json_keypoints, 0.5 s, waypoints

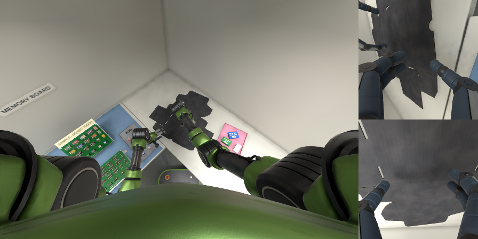R 533 -59 55, 22 -2 -98, 44 89 8, 100, tips 0 -59 146, 12 58 146, -12 58 146. L 415 128 65, 47 -56 -68, -43 53 -73, 40, tips 0 29 146, 12 -28 147, -12 -28 147. Base. Head 0 63. Camera 95 1 938, 45 0 -89, 0 -100 0
{"right": {"points": [506.9, -56.9, 172.6, 506.1, -112.7, 50.5, 559.3, -5.2, 60.3], "thumb": [0.0, -59.3, 145.5], "index": [11.5, 58.2, 146.2], "middle": [-11.5, 58.2, 146.2]}, "left": {"points": [359.0, 195.4, 146.7, 402.0, 143.4, 43.1, 427.9, 111.8, 87.1], "thumb": [0.0, 28.8, 145.5], "index": [11.5, -28.4, 146.6], "middle": [-11.5, -28.4, 146.6]}, "base": [0.0, 0.0, 0.000], "head": [-0.001, 1.099]}

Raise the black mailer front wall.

{"right": {"points": [508.4, -62.2, 170.7, 502.3, -123.9, 51.6, 553.4, -14.8, 53.4]}, "left": {"points": [359.2, 195.6, 146.7, 402.3, 143.5, 43.2, 428.0, 112.1, 86.9], "thumb": [0.0, 29.0, 145.6], "index": [11.5, -28.8, 146.6], "middle": [-11.5, -28.8, 146.6]}, "base": [0.1, 0.0, 0.000], "head": [0.002, 1.099]}
